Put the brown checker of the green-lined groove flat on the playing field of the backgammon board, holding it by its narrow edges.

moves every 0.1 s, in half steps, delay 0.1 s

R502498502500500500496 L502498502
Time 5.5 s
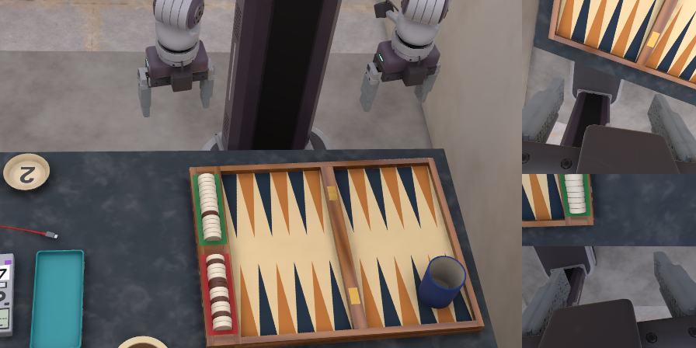C553 R496793495500600500404500471094e508675528 L591786500500600499404500471094e601675545

R505506495494502503500
R510518487486502504493
R517530476479504507500
R522538465473506507493 L501498504
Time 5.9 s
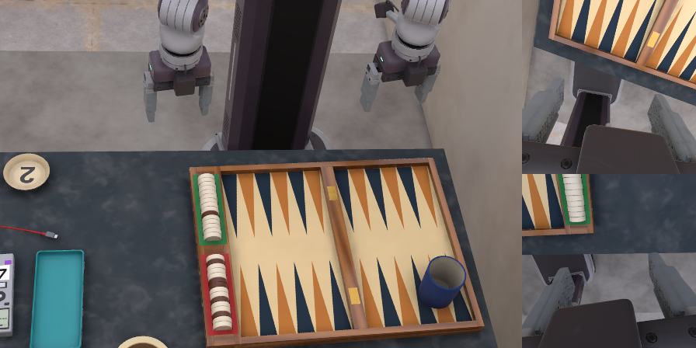C553 R497796492498600494404496473083e508676527 L591786500500600499404500471094e602675545

R523544461469506506500
R525546459467506506494
R525544459466506504500
R527540458466504498493
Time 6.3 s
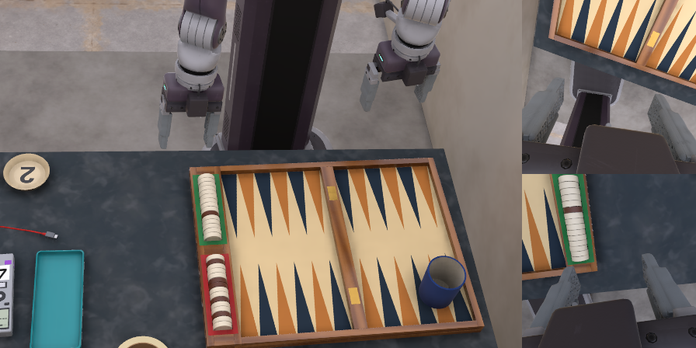C553 R503808482492595469403486480070e512687521 L590786500500600499404500471094e601675545

R529540462465504494500
R530540464465502490494
R529540462466502486500
R530538464468500484495
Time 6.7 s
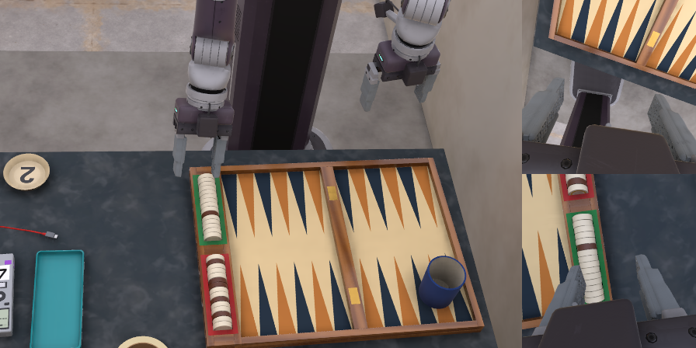C553 R509817473497585447402488486057e512700516 L590786500500600499404500471094e601675545

R528536468472500483500
R525530471474500483500
R519524477478498487500
R514516484485498490500
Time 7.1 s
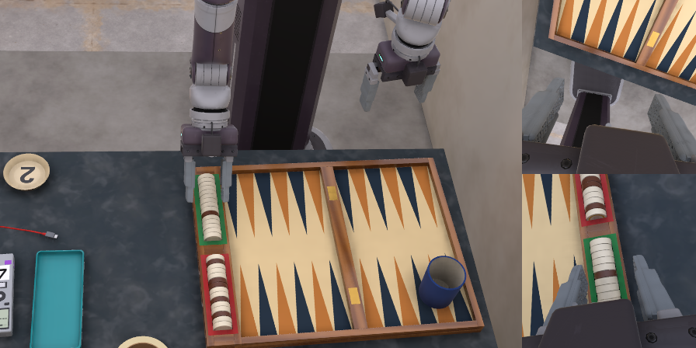C553 R513824467506575434401496487052e511711513 L590786500500600499404500471094e601675545

R511508493491500491500
R506502499496500497497
hold
hold
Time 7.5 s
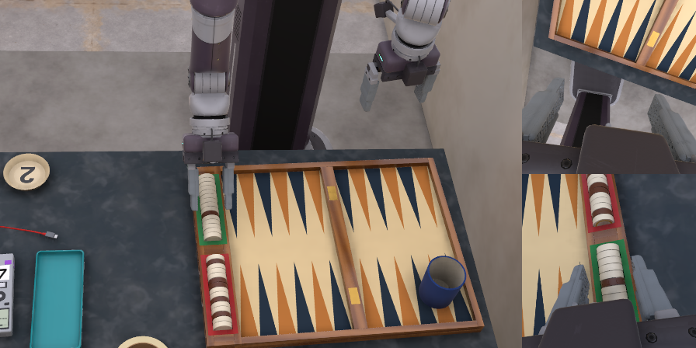C553 R515826465509571430401500487049e511716512 L590786500500600499404500471094e601675545

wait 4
R501496504
R502494504
hold
hold
R500502502
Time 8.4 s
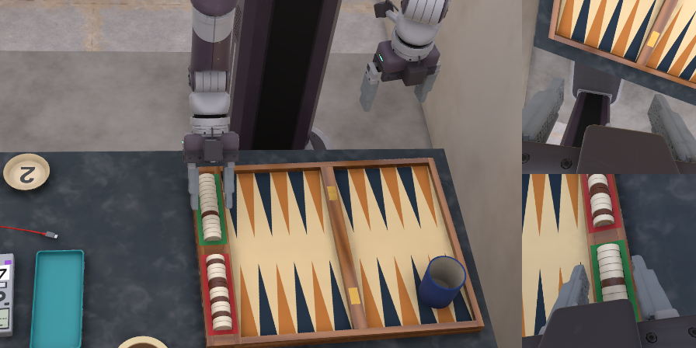C553 R515826465509571430401500487049e511716512 L590786500500600499404500471094e601675545

R502516502
R504528499500500500497
R504530499
R502526502500500500497
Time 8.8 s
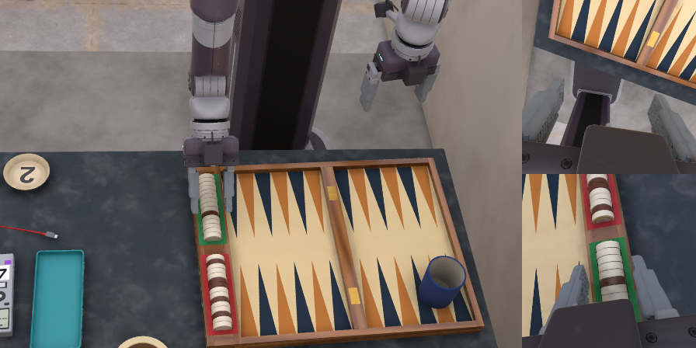C553 R515830465509571430401500487046e511721511 L590786500500600499404500471094e601675545

R501516504498500500497
R501506504498500500497
R500500502500500500497
R500500502502500500497
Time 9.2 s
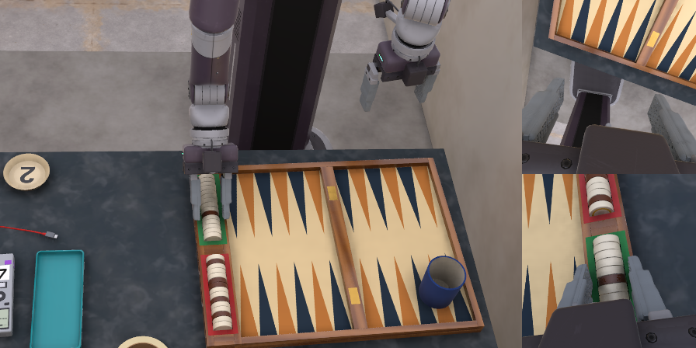C553 R515834465509570430401500487042e511724511 L590786500500600499404500471094e601675545

hold
R500500502500500500497
hold
R502500502500500500497
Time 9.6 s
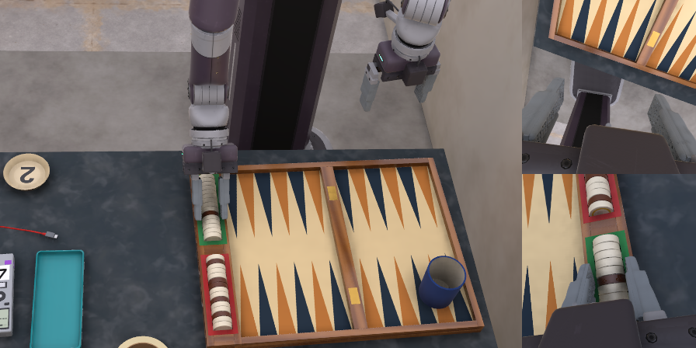C553 R515834465510571430401500487036e510724511 L590786500500600499404500471094e601675545

hold
R502500502500500500497
hold
R502500502500500500497
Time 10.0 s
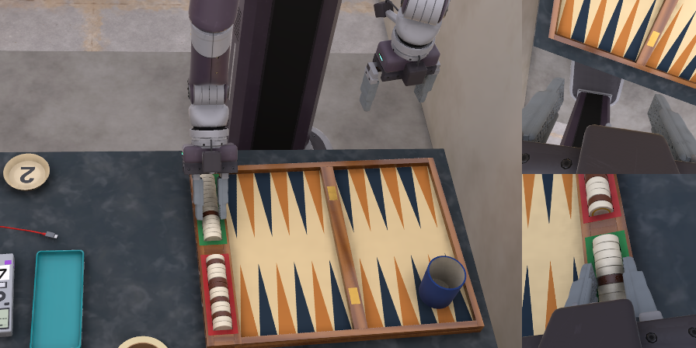C553 R515834465509570430401500487031e510724511 L590786500500600499404500471094e601675545

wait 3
R502486502
R502472502
R502454502
R502448504
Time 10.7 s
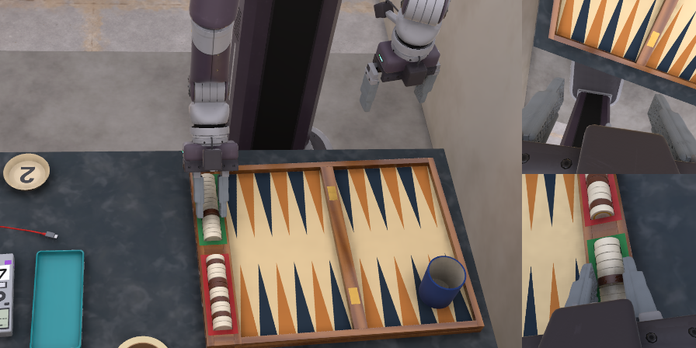C553 R516830465509571430401500487031e511718512 L590786500500600499404500471094e601675545

R500464502
hold
hold
hold
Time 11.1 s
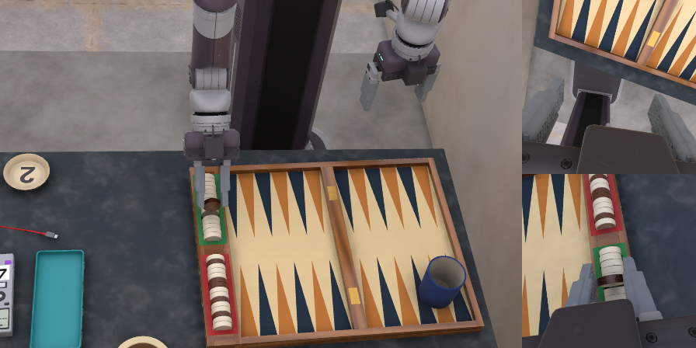C553 R515824465509571430401500487031e511714513 L591786501500600499404500471094e601675545

R510496503513502506500
R519496506528504511500
R529496508534504510500
R534498512535504508500
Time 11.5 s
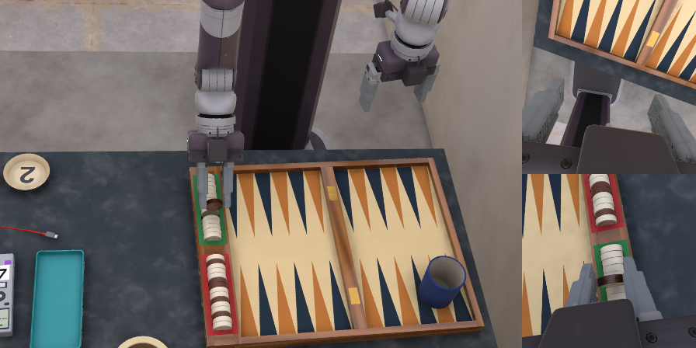C553 R517824465506577437401497488031e515711512 L590786500500600499404500471094e601675545

R538502511535504506500
R540506511535502504500
R540512511536500499500
R540516511536498497500
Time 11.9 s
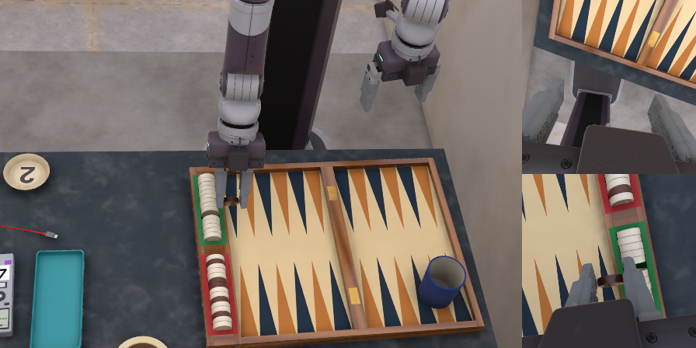C553 R526825467500592462401496489031e526705509 L590786500500600499404500471094e601675545

R536520512534498500500
R532524510534498500500
R523530507534498502500
R517534506533500502500
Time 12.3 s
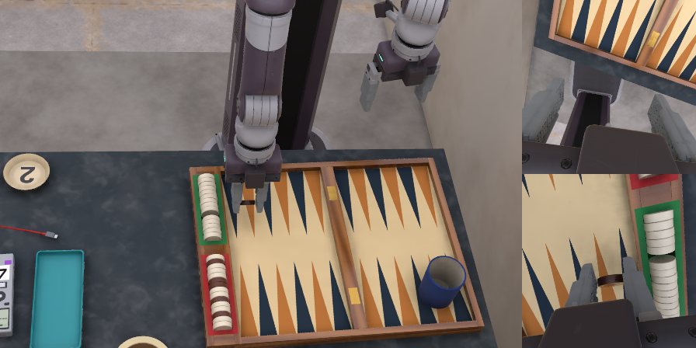C553 R533831469501599488401499488031e530711504 L590786500500600499404500471094e601675545

R508528503520500501500
R504518499
R501512496
R501514496
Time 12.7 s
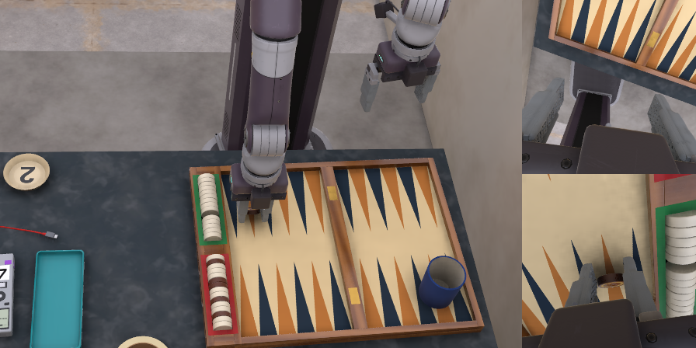C553 R534836469500600500401500487032e531717502 L591786500500600499404500471094e601675545

R502514498
R500512502
hold
R500504502
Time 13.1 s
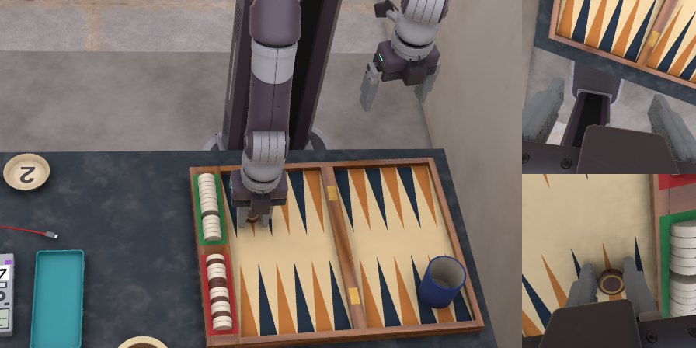C553 R535838468500600501401500487032e531720501 L591786500500600499404500471094e601675545

hold
hold
R500504502498500500511
hold
hold
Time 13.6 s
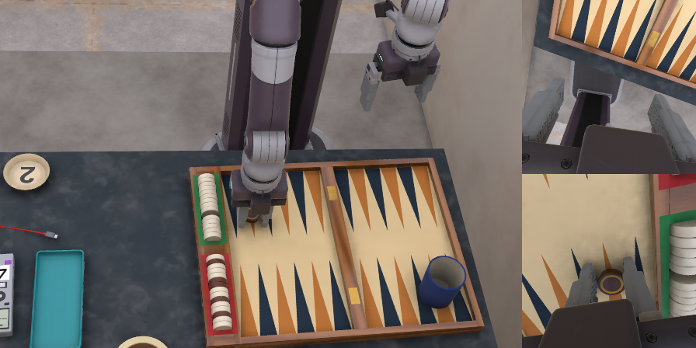C553 R535839468499600500401500487042e531720501 L591786500500600499404500471094e601675545

hold
R501486504500500500514
R499466506
R500440514500500500524
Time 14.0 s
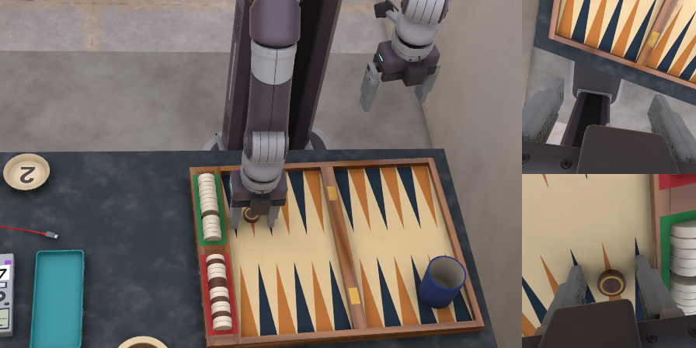C553 R534837468500600500401500487057e531717502 L590786500500600499404500471094e601675545

R499416526
R497408537500500500514
R495418541
R496444533
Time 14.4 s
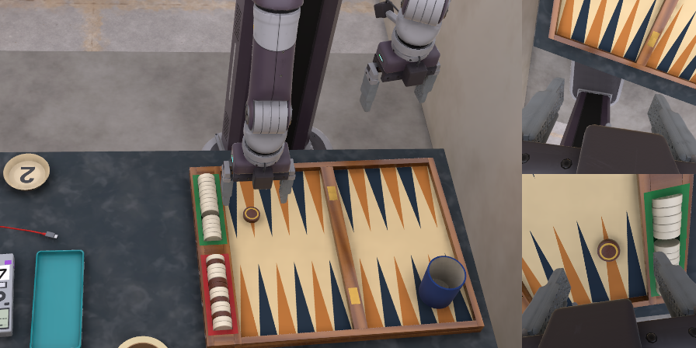C553 R534822472500600500401500487094e530703506 L590786500500600499404500471094e601675545

R500474518
hold
hold
hold
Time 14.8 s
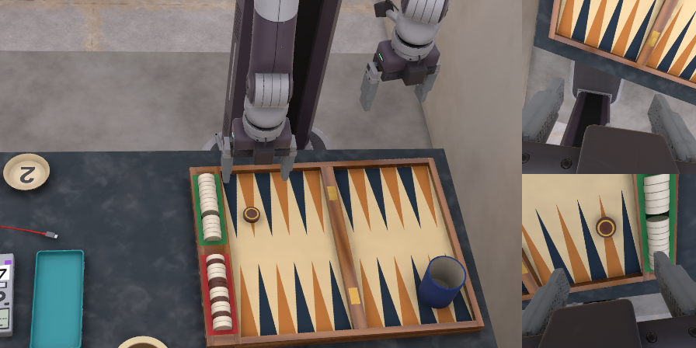C553 R533815477500600500401500487094e530696510 L591786500500600499404500471094e601675545

hold
hold
hold
R500498502
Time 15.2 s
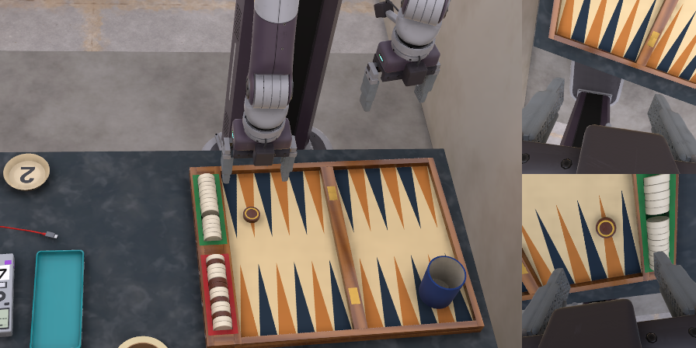C553 R533815477500600500401500487094e530696510 L590786500500600499404500471094e601675545

hold
hold
hold
hold
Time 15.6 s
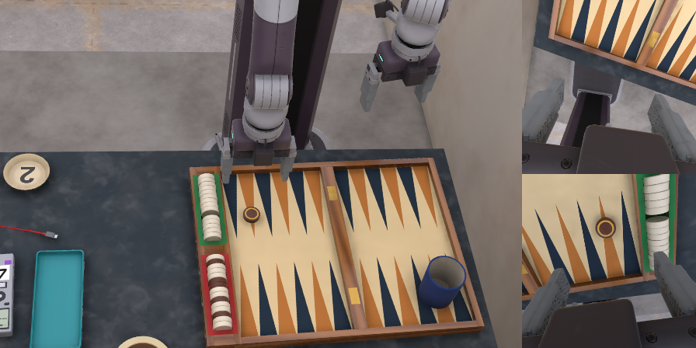C553 R533815477500600500401500487094e530696510 L590786500500600499404500471094e601675545

hold
hold
hold
hold
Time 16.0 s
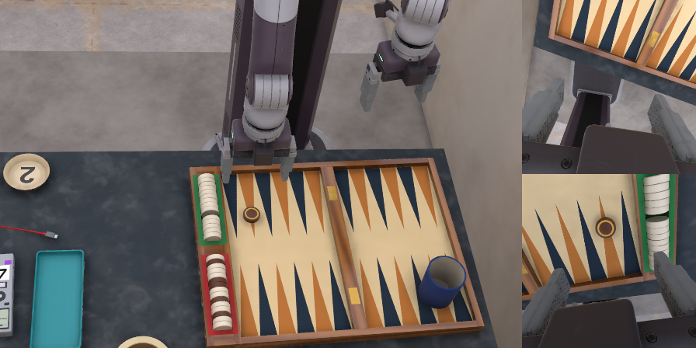C553 R533815477500600500401500487094e530696510 L590786500500600499404500471094e601675545

done
